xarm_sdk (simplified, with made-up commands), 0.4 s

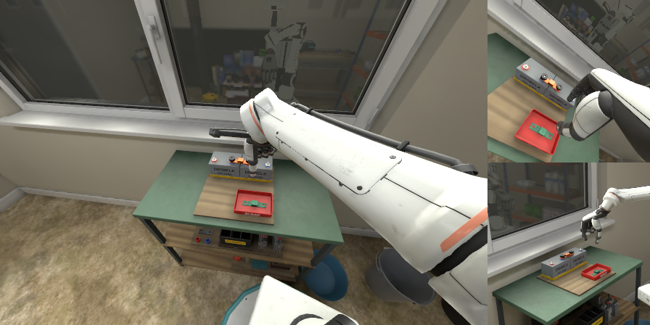R 422 335 232, 0 0 -100, 95 30 0, 37, tips 21 26 176, 21 107 178, 9 62 105, -14 56 94, -30 56 84. Camera 16 191 644, 66 30 -69, 41 -91 0
arm.set_servo_cartesian([422.2, 334.6, 231.6, -179.7, -0.1, 107.3])
arm.set_gripper_position(233)
arm.move_thumb(21.1, 26.0, 176.5)
arm.move_index(21.5, 107.3, 178.0)
arm.move_middle(8.6, 62.1, 105.2)
arm.move_ring(-14.2, 56.5, 94.1)
arm.move_little(-30.0, 55.7, 84.4)

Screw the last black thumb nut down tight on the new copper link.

finish()
